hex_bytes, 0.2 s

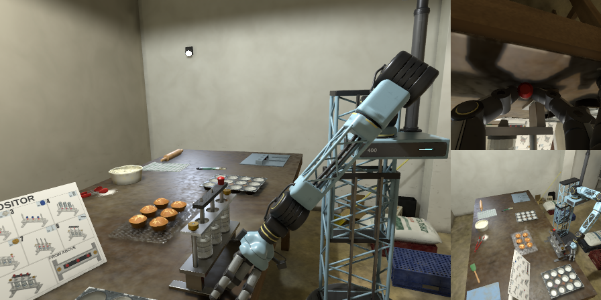R -10 543 766, -63 77 4, -10 -4 -99, 17, tips 0 -22 175, 30 112 167, 0 18 176, -30 99 175. Base. Camera 566, -1 20 98, 100 3 0

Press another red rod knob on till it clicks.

7E68067DD800800800FD08007C98138007EB80D8008398208007F37F9800800800
